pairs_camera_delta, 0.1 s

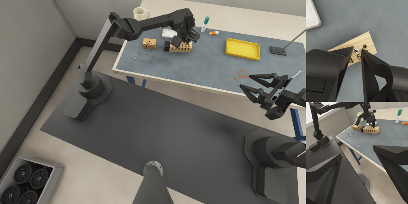R 358 -75 482, -63 -47 62, 75 -58 32, 66. L 202 -364 782, 22 16 96, 75 60 -27, 17. Camera 630, 0 -40 -92

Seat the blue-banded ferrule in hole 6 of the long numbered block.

R: position x=+0 y=+0 z=+0 | L: position x=-3 y=+14 z=-15 rotation rx=+0.3 ry=+0.6 rz=+0.8 grip=+5
